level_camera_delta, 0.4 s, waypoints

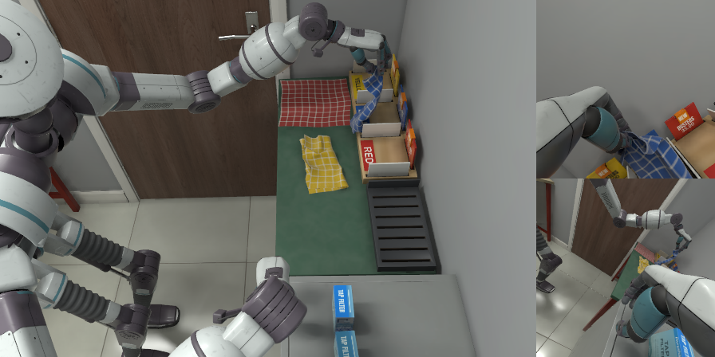R -62 935 410, 1 100 0, 4 0 100, 36, tips 21 30 153, 30 86 154, 6 86 155. L 266 890 1109, 42 91 -4, -90 42 12, 0, tips 17 -45 154, 26 -61 154, 6 -60 154. Base. Camera 1125, -6 78 62, 100 8 0

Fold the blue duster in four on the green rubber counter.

R500500500500500500501t500500500i500500500 L505501500500500500500t507471489i503516493m501507496 B500500500
